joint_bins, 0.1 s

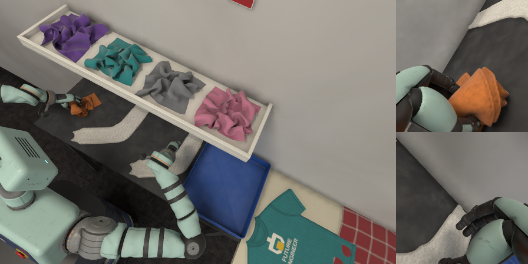R joints 54 84 -13 131 96 -101 88, 524 -279 902, 8 0 -100, 100 0 8, 43, tips 13 12 104, 18 67 105, 3 68 105. L joints 120 103 -111 131 77 -36 49, 518 263 836, 11 -6 -99, -88 46 -13, 19, tips 13 -24 104, 18 -55 105, 3 -56 105. Torso joints 100. Base. Camera 230 -444 1776, 45 12 -89, 46 -88 12

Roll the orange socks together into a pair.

128 128 128 128 128 128 128 136 128 128 128 128 128 128 128 128 128 133 119 129 119 152 112 122 11 128 128 128 128 129 128 128 128 128 128 128 128 128
